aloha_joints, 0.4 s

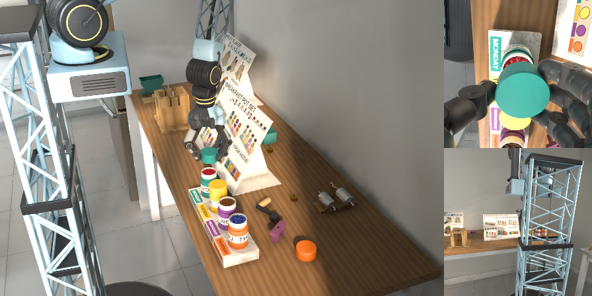R joints -18 56 -17 144 -39 -23 37, 392 2 197, 0 1 -100, 99 12 0, 53, tips 0 -34 175, 30 30 177, 0 42 178, -30 26 176. Torso joints 875. Base. Camera 157 -1294 969, 18 85 -50, 97 -23 -3
[-0.307, 0.972, -0.293, 2.510, -0.674, -0.408, 0.652, 0.35, 0.000, -0.034, 0.175, 0.030, 0.030, 0.177, 0.000, 0.042, 0.178, -0.030, 0.026, 0.176, 0.875, 0.000, 0.000, 0.000]

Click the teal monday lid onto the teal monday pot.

[-0.362, 1.016, -0.330, 2.529, -0.601, -0.492, 0.626, 0.25, 0.000, -0.011, 0.168, 0.030, 0.020, 0.175, 0.000, 0.015, 0.172, -0.030, 0.021, 0.175, 0.875, 0.000, 0.000, 0.000]
